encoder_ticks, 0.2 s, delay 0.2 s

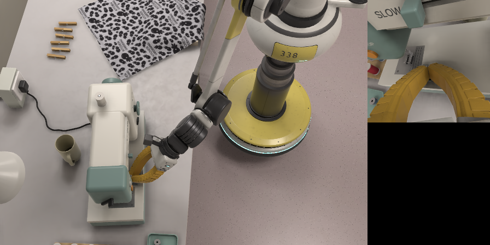R joints 32 68 152 150 -50 50, 638 -492 89, 35 -66 -66, -92 -38 -12, 0. Torso joints 184. Camera 1058 -271 1321, -45 -6 -89, -10 99 -2
2409,2818,3778,3759,1484,2618,0,184

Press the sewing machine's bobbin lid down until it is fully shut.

2384,2735,3800,3745,1463,2640,40,184
